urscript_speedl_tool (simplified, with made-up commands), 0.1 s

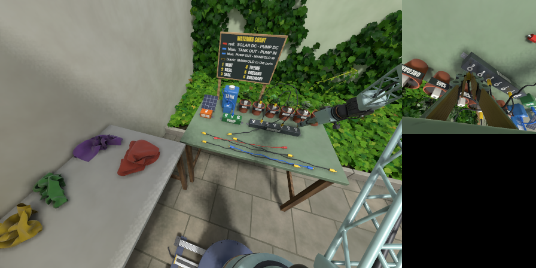R 752 677 737, -11 84 53, -98 0 -21, 14. Base. Camera 782, 0 73 69, 100 0 0

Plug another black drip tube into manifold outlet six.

speedl(in_tool([-0.002, -0.007, 0.012, 0.00, 0.00, 0.00]), a=5)
rq_move(254)
set_base([0.000, 0.000, 0.00])
